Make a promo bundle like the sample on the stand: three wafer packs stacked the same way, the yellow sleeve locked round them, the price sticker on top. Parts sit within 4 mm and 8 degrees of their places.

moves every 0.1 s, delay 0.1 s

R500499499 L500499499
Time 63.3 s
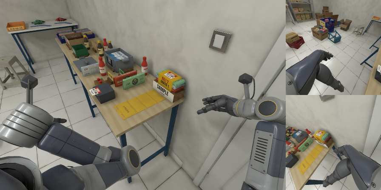C539 R561600354426559531553524581096t515488623i521606624m504606625r487607622l472604602e568621265 L415592325502576565599489509096t515512623i521394624m504394625r487393622l472396602e482615302 E520539

B500501499
B499505496
B498511491
B497516486
B496521482
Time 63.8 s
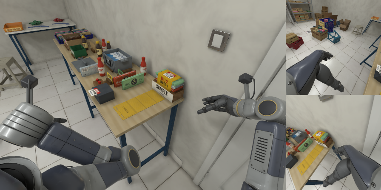C539 R561600354426559531553524581096t515488623i521606624m504606625r487607622l472604602e567621265 L415592325502576565599490509096t515512623i521394624m504394625r487393622l472396602e481615302 E520539

B495526479
B495531474
B495536470
B494540466
B493544463
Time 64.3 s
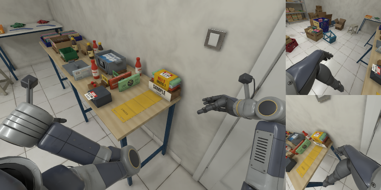C539 R561600354426559531553524581096t515488623i521606624m504606625r487607622l472604602e567621265 L415592325502576565599489509096t515512623i521394624m504394625r487393622l472396602e481615302 E520539

B492548459
B492553456
B492556453
B492559451
B491562448
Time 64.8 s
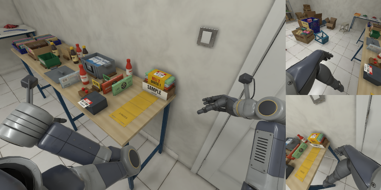C539 R561600354426559531553524581096t515488623i521606624m504606625r487607622l472604602e568621265 L415592325502576565599489509096t515512623i521394624m504394625r487393622l472396602e482615302 E520539

B491565446
B491567444
B490569442
B490570441
L499500499 B490571440
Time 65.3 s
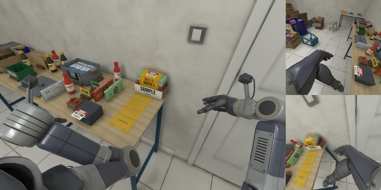C539 R561600354426559531553524581096t515488623i521606624m504606625r487607622l472604602e570621266 L415592325502576565599489509096t515512623i521394624m504394625r487393622l472396602e484615301 E520539

B491572439
B491573439
B490573439
B490572440
B490571440
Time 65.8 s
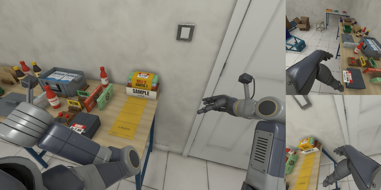C539 R561600354426559531553524581096t515488623i521606624m504606625r487607622l472604602e568621265 L415592325503576565599489509096t515512623i521394624m504394625r487393622l472396602e482615302 E520539

B491570441
B491569442
B491567444
B491564446
B491561448
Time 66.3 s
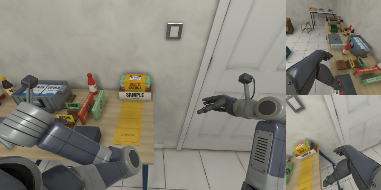C539 R562600354426559531553524581096t515488623i521606624m504606625r487607622l472604602e568621265 L416592325503576565599489509096t515512623i521394624m504394625r487393622l472396602e482615302 E520539

B491559451
B492556454
B492552456
R500500499 B493548459
B493544463
